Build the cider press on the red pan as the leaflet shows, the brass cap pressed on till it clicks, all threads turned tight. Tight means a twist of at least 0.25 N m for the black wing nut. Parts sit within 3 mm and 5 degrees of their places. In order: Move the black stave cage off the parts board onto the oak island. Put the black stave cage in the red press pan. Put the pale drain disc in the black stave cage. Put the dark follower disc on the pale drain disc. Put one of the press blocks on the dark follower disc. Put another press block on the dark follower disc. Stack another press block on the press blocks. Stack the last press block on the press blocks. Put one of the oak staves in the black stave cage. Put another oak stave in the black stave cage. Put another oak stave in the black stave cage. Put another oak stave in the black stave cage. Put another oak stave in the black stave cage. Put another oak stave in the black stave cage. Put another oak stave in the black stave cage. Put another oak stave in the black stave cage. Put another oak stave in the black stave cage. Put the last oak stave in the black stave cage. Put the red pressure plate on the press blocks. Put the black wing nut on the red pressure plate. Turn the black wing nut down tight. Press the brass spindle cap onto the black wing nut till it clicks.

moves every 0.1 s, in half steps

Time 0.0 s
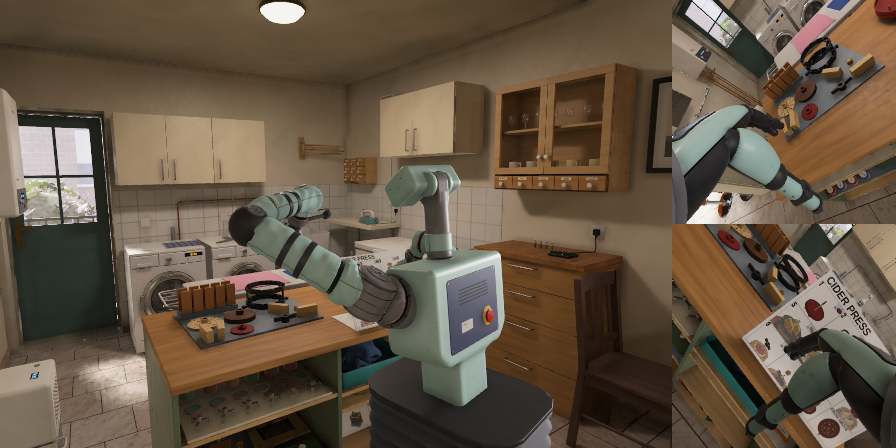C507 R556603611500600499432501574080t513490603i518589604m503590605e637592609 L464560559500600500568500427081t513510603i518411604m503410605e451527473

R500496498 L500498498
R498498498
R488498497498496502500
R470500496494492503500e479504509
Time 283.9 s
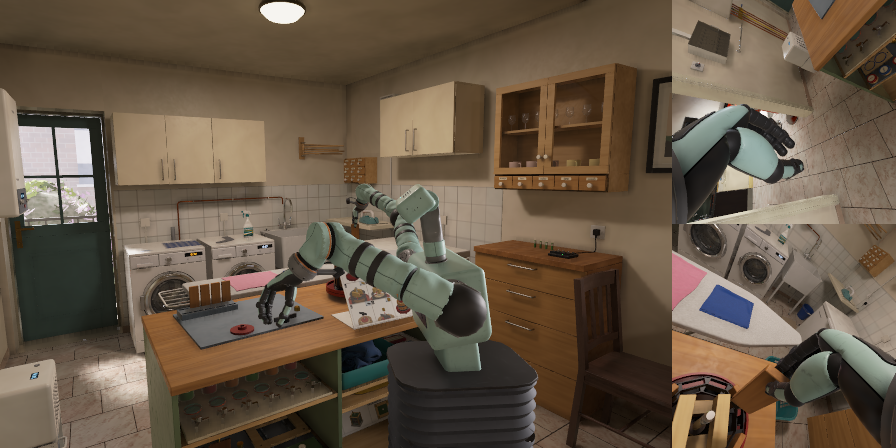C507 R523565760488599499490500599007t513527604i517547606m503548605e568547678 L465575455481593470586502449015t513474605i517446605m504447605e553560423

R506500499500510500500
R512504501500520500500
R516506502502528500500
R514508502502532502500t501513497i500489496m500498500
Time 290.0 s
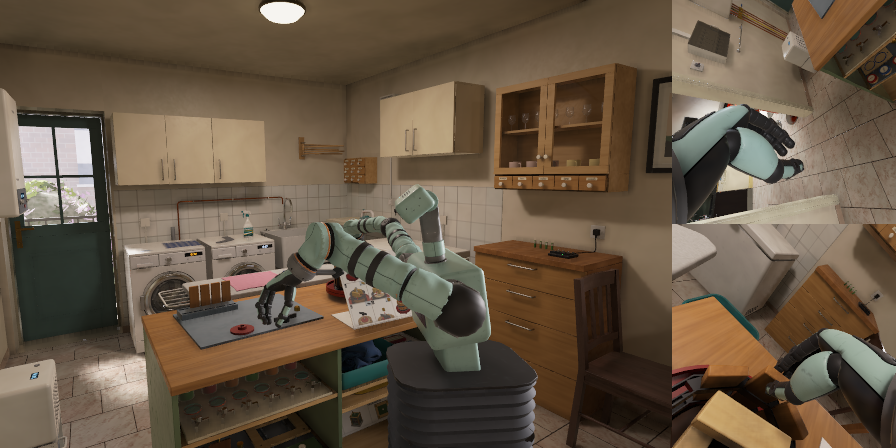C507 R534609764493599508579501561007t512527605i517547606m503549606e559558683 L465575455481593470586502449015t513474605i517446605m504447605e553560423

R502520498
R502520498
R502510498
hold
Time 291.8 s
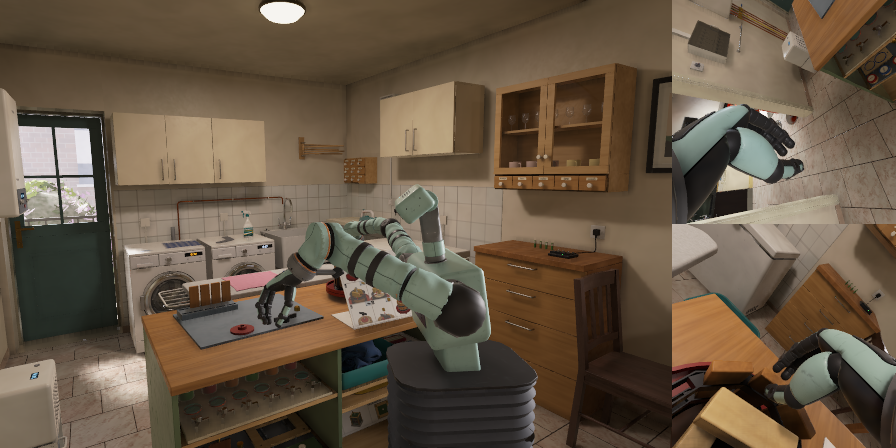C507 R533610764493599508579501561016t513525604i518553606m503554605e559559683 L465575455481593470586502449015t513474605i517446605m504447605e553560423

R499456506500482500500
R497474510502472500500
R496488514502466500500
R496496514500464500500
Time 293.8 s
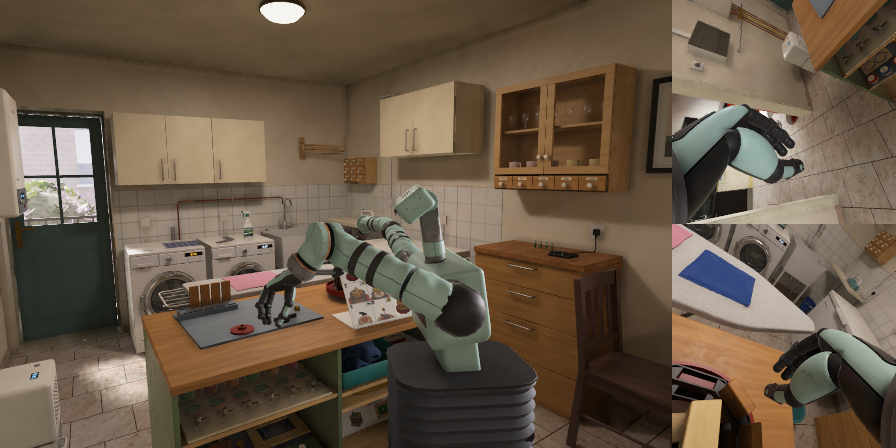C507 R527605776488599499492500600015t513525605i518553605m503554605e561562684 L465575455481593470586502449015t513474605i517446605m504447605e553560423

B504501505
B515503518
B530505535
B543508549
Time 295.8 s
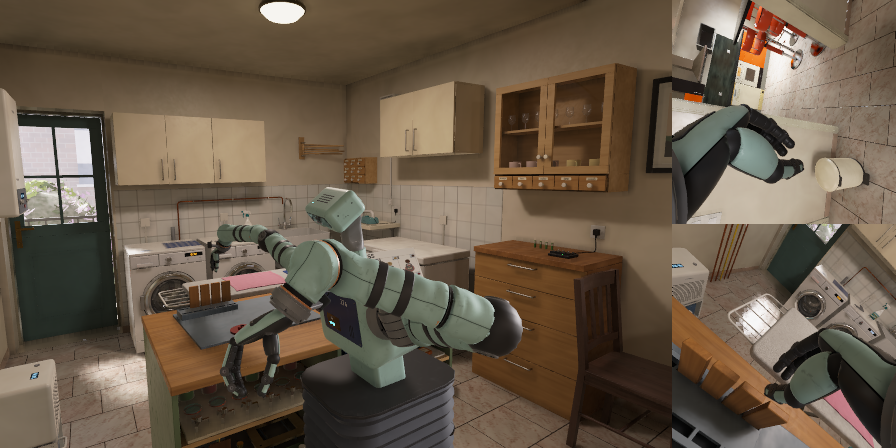C507 R362604698490599493444500583015t513525605i518553605m503554605e437562634 L467574388498593464600502498015t513474605i517446605m504447605e560559404

hold
hold
hold
hold
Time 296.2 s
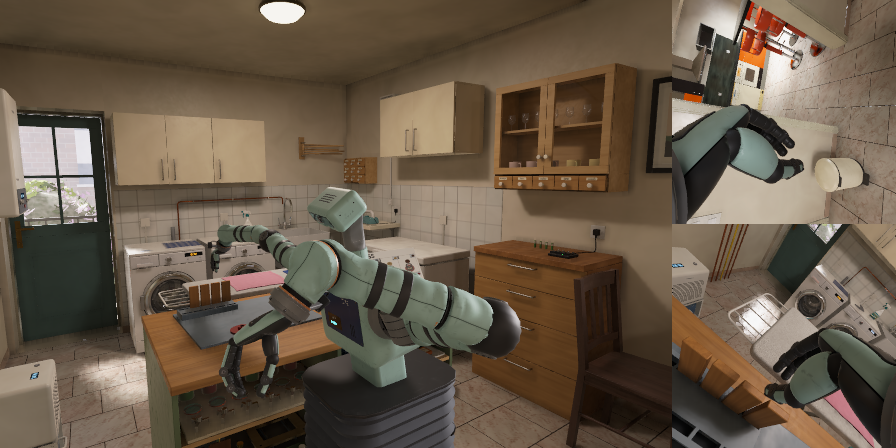C507 R362605697490599493444500583015t513525605i518553605m503554605e437562634 L466575387498593464600501498015t513474605i517446605m504447605e559560404

hold
hold
hold
R502500498t500499500i500501500m500501500
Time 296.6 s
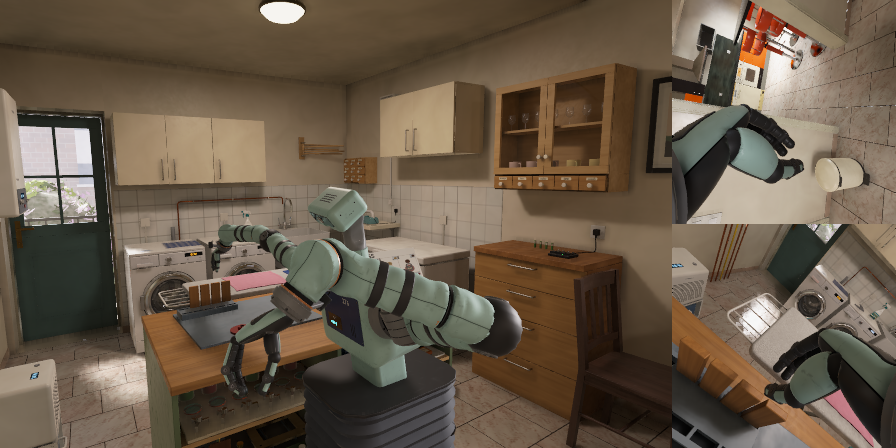C507 R363605698490599493444500583015t513525605i518553605m503554605e437562634 L467575388498593464600502498015t513474605i517446605m504447605e559560404

R500522498t500497500i500503500m500503500
R498544498
R498554500
R500556500
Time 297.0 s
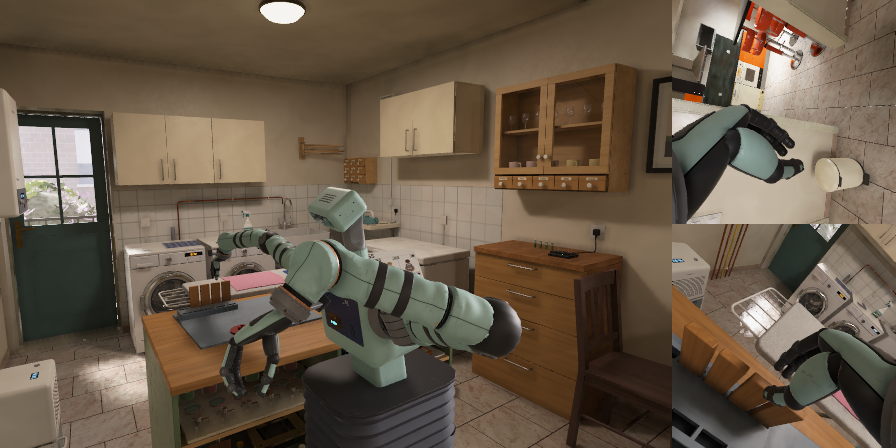C507 R362615698490599493444500583021t512522605i518556605m503556605e437564635 L467575387498593464600502498015t513474605i517446605m504447605e559560404

R502546500
R504532500
R504516499
hold
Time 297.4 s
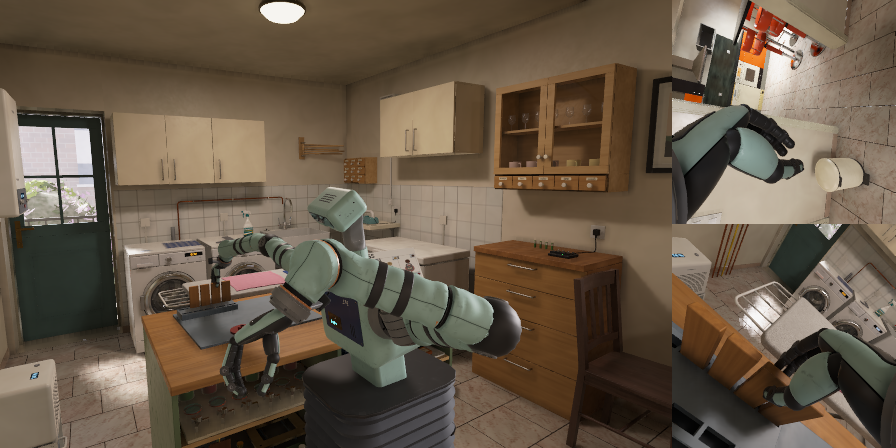C507 R362622698490599493444500583021t512522605i518556605m503557605e436567635 L467575387498593464600502498015t513474605i517446605m504447605e559560404

hold
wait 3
R502494500
R500494500
hold
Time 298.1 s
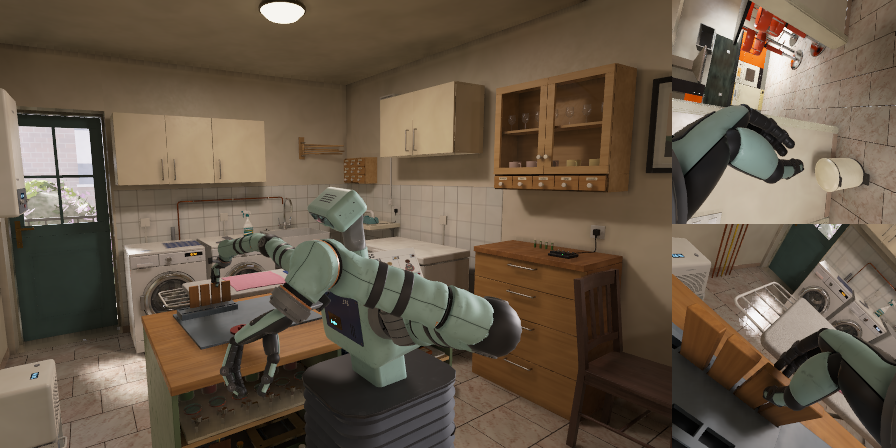C507 R361622698490599493444500583021t512522605i518556605m503557605e436567635 L467575387498593464600502498015t513474605i517446605m504447605e559560404

hold
hold
Rt500506500i500496500m500495500
hold
Rt500506500i500496500m500495500
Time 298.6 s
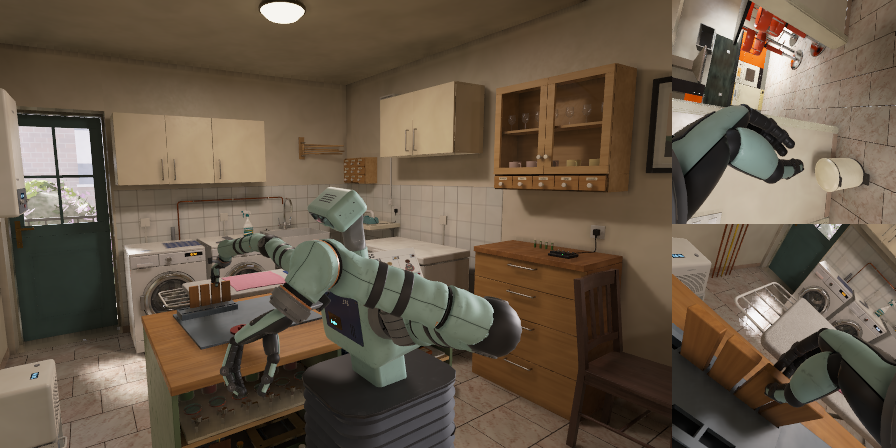C507 R361622698490599493444500583013t513527605i518553605m503552605e436567635 L467575387498593464600502498015t513474605i517446605m504447605e559560404

Rt500505500i500496500m500495500
Rt500505500i500496500m500495500
Rt500500499i500496500m501500500
Rt500503499i500499500m501499499
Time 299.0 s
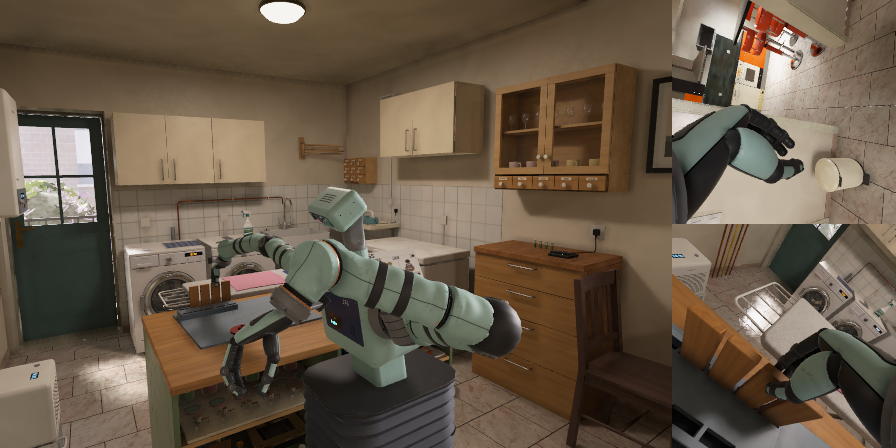C507 R361622698490599493444500583009t512528605i518550606m503550606e436567635 L467575387498593464600502498015t513474605i517446605m504447605e559560404

Rt501509498i500497499m500497499
Rt501513496i500495498m500495498
Rt501514495i499493497
R504486499i499492497m500494498
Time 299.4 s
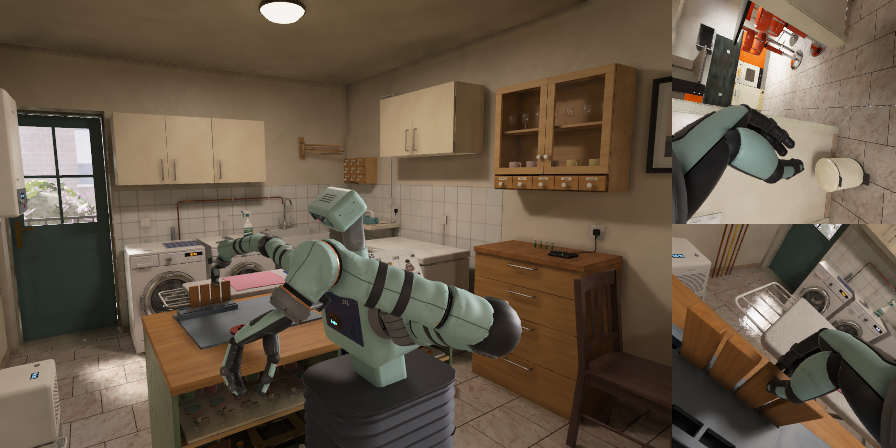C507 R361621698490599493444500583007t513530604i517550605m503550605e436567635 L467575387498593464600502498015t513474605i517446605m504447605e559560404

R504464499t501513496
R504448499
R506444497
R512444483
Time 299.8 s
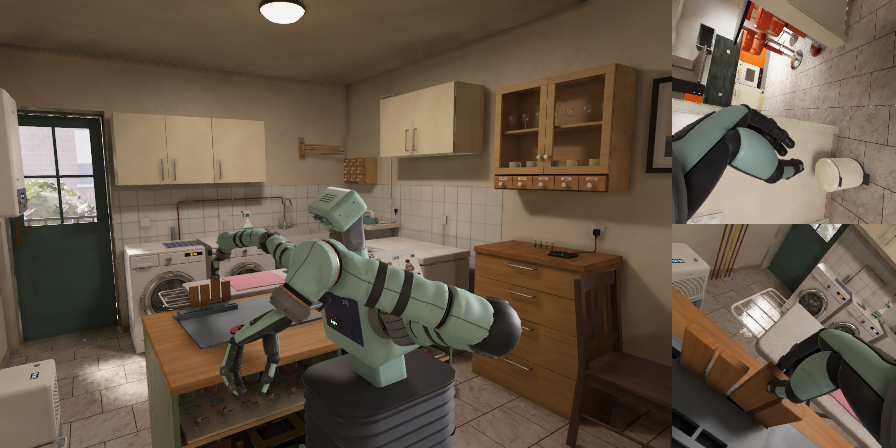C507 R362611697490599494444500583007t513530605i517550605m503550606e437564635 L467575387498593464600501498015t513474605i517446605m504447605e559560404

R525446461498498500500
R536440452e552412488
R534428456e555434495
R524416471e540462499
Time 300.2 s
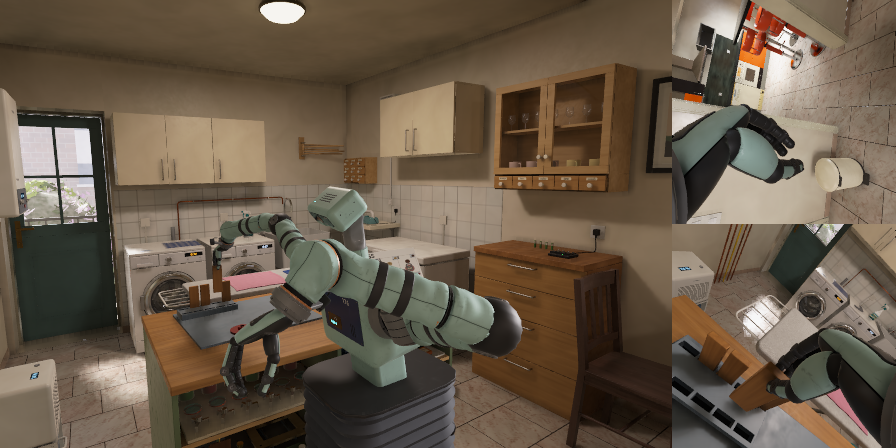C507 R368598688490599493443500583007t513530605i517550605m503549606e447547633 L467575387498593464600502498015t513474605i517446605m504447605e559560404

R511406489e518484498
R504412499e504500500
R502430500e498506502
R502452500500500500500
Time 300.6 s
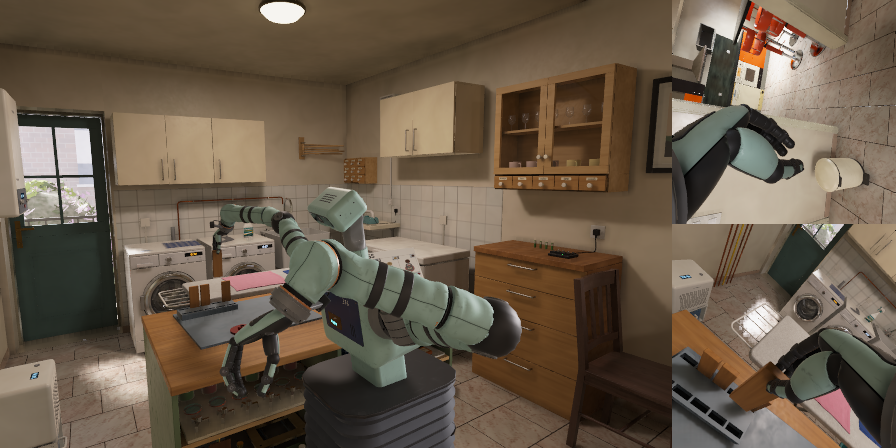C507 R368581687490599493443500582007t513530605i517550605m503549606e449545633 L467575387498593464600501498015t513474605i517446605m504447605e559560404

hold
hold
R502496500
R502496500
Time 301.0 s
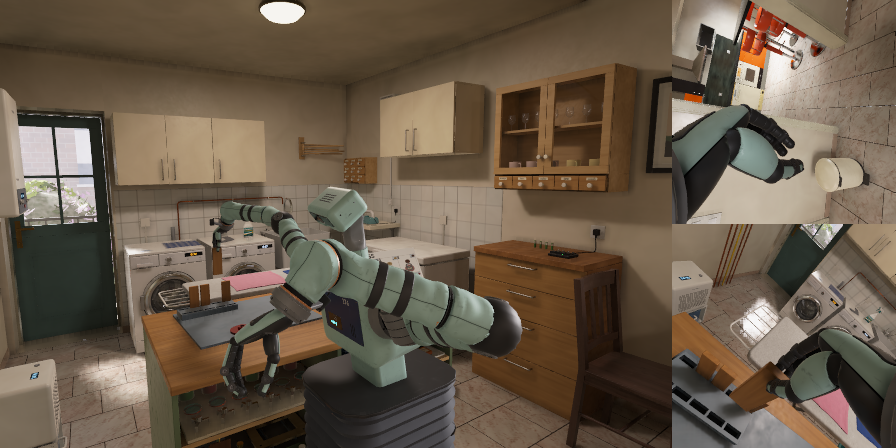C507 R368580687490599493443500583007t513530605i517550605m503549606e449545633 L467575387498593464600502498015t513474605i517446605m504447605e559560404

hold
hold
hold
Re503508506
Re506518515
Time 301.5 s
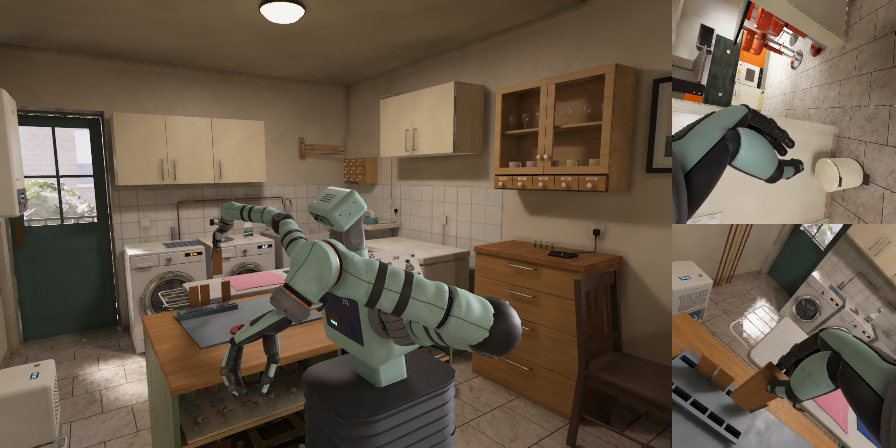C507 R368580687490599493443500582007t513530605i517550605m503549606e449546634 L467575387498593464600502498015t513474605i517446605m504447605e559560404

Re506520515
Re504520513
Re502522512
Re500524512
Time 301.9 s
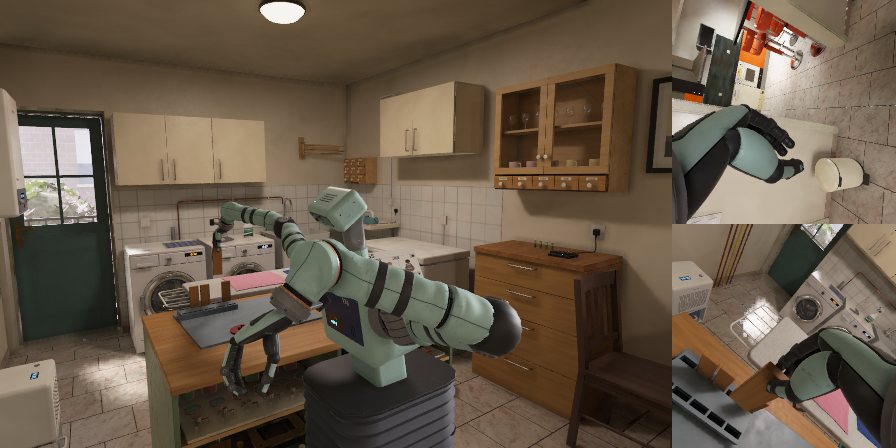C507 R368580687490599493443500582007t513530605i517550605m503549606e450550637 L467575387498593464600502498015t513474605i517446605m504447605e559560404

Rt500513495e501522510
R504496500e499522508
Re497522508
Re497522506
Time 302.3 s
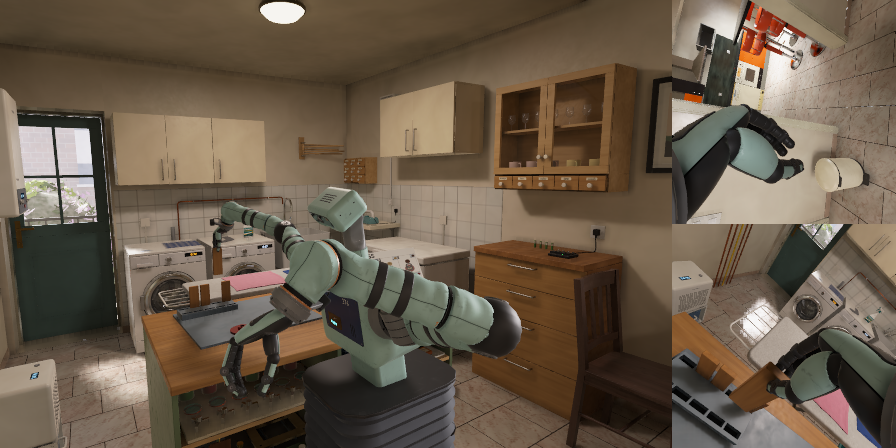C507 R368580687490599493443500582007t513530604i517550605m503549606e450555639 L467575387498593464600502498015t513474605i517446605m504447605e559560404

Re495520505
Re493522505
Re494520503
hold
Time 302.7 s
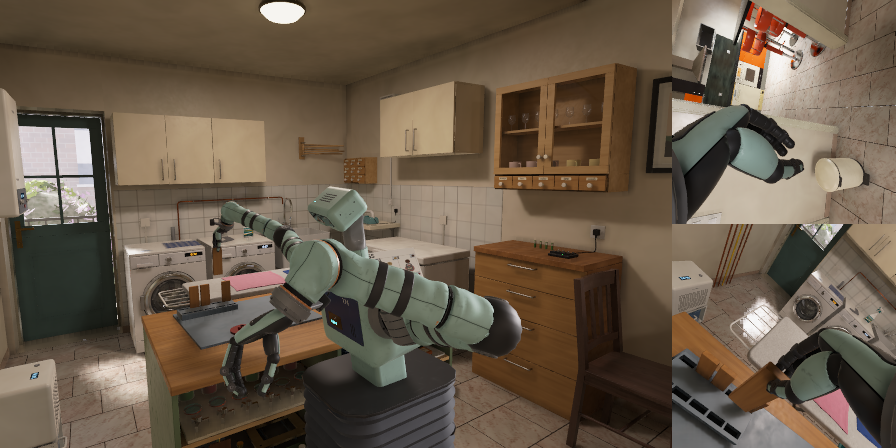C507 R368580687490599493443500582007t513530604i517550605m503549606e449560640 L467575387498593464600502498015t513474605i517446605m504447605e559560404

hold
hold
Re498508500 B496500497
B485501489
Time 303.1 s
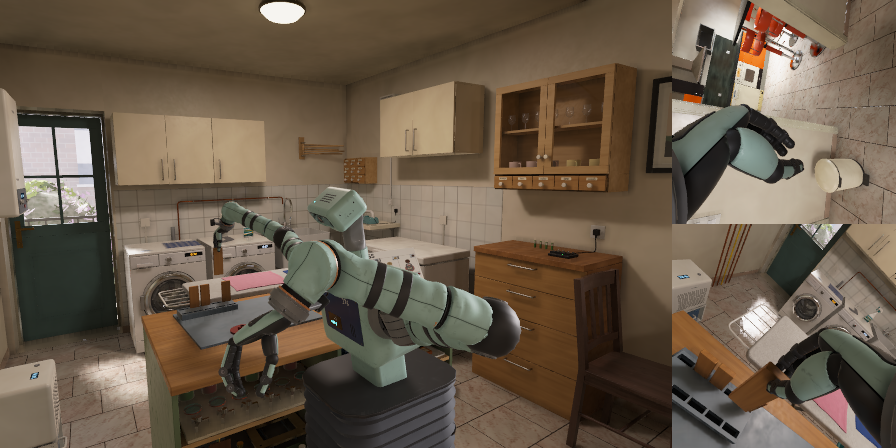C507 R370580689490599493444500583007t513530604i517550605m503549606e450561641 L466575388498593465600501497015t513474605i517446605m504447605e559560404

B471501479
B459502469
B449503462
B443503458
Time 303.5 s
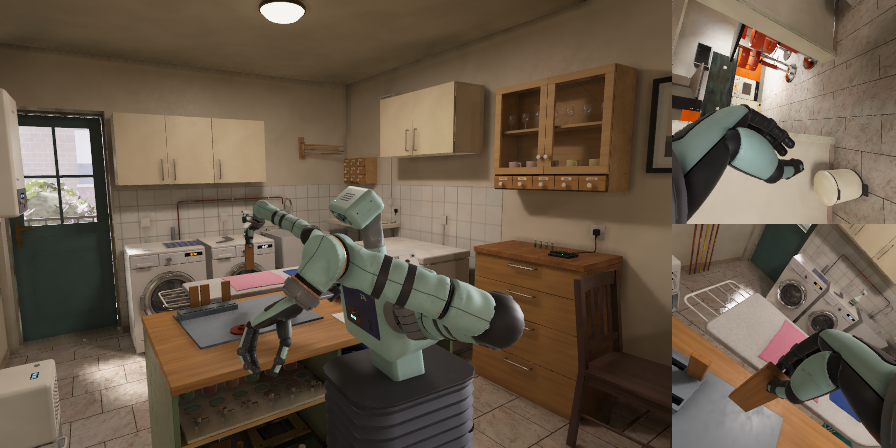C507 R405580714489599494453500588007t513530604i517550605m503550606e476561655 L470574405494593465599502487015t513474605i517446605m504447605e564559410

Rt499512496m501494497 B442503457
B445504459
R493496491 B451503463
B461502471
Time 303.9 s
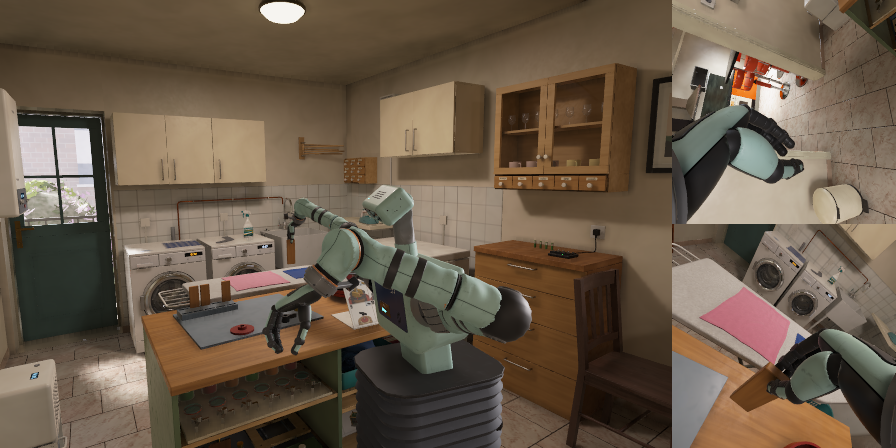C507 R448579737488599495464500593007t512530605i517550605m503549605e512561671 L476575422490593466597502475015t513474605i517446605m504447605e568560416

B473502480
B487501490
B492498493
B483496487
